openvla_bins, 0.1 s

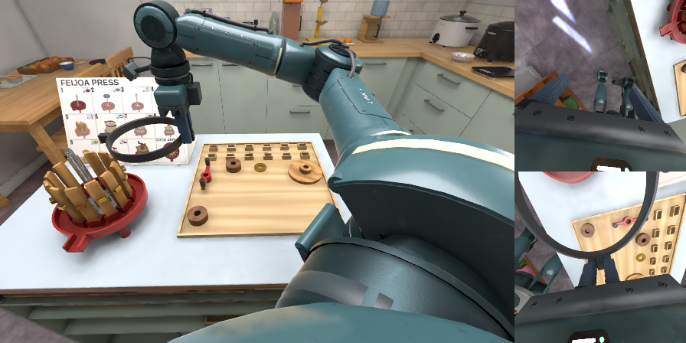R -157 -82 493, 1 75 66, -4 -66 75, 14. L -438 134 105, 0 75 66, 65 -50 58, 110. Base. Head -50 41. Camera 511, 0 -75 -66

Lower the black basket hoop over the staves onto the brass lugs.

109 125 121 128 128 128 0 128 128 128 128 128 128 255 128 128 128 128 128
